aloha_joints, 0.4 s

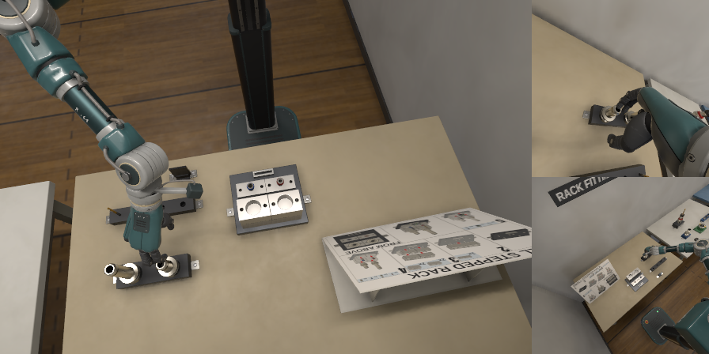R joints 83 45 -113 79 47 -49 81, 654 -277 155, -2 -3 -100, 93 -36 -1, 54, tips 15 13 124, 24 81 125, 6 81 125, -10 40 66, -22 39 60. Torso joints 896. Base. Camera 824 -29 869, -38 0 -93, 14 99 -5
[1.442, 0.783, -1.969, 1.383, 0.823, -0.859, 1.413, 0.56, 0.015, 0.013, 0.124, 0.024, 0.081, 0.125, 0.006, 0.081, 0.125, -0.010, 0.040, 0.066, -0.022, 0.039, 0.060, 0.896, 0.000, 0.000, 0.000]

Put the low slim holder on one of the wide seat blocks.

[1.415, 0.729, -1.983, 1.125, 1.037, -0.617, 1.087, 0.56, 0.015, 0.012, 0.124, 0.024, 0.081, 0.125, 0.006, 0.081, 0.125, -0.010, 0.041, 0.066, -0.021, 0.039, 0.060, 0.896, 0.000, 0.000, 0.000]
